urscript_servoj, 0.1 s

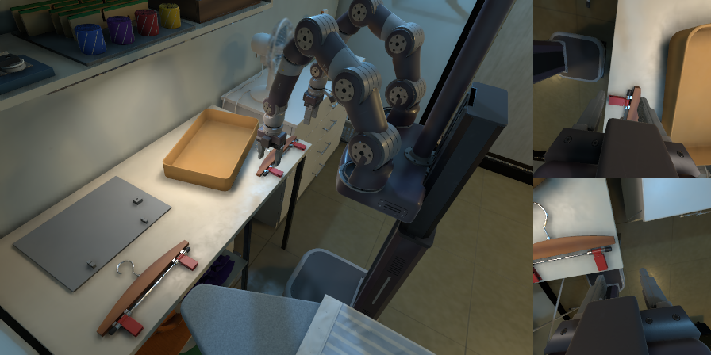R joints 12 23 36 101 0 19 -12, 397 -263 946, 1 0 -100, 0 -100 0, 60. L joints -16 37 13 112 0 17 105, 403 90 944, 0 0 -100, 100 -2 0, 60. Torso joints 793. Base. Camera 0 912 1678, 33 -67 -67, -86 -51 8
servoj([0.2155, 0.4024, 0.6322, 1.7623, 0.0009, 0.3323, -0.2116]) # right
rq_move(92) # right
servoj([-0.2804, 0.6489, 0.2329, 1.9572, 0.0044, 0.3020, 1.8280]) # left
rq_move(92) # left
set_torso([0.793])
set_base([0.000, 0.000, 0.0000])

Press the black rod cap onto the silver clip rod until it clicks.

servoj([0.2156, 0.4018, 0.6327, 1.7633, 0.0008, 0.3319, -0.2117]) # right
servoj([-0.2806, 0.6462, 0.2340, 1.9610, 0.0043, 0.3004, 1.8281]) # left
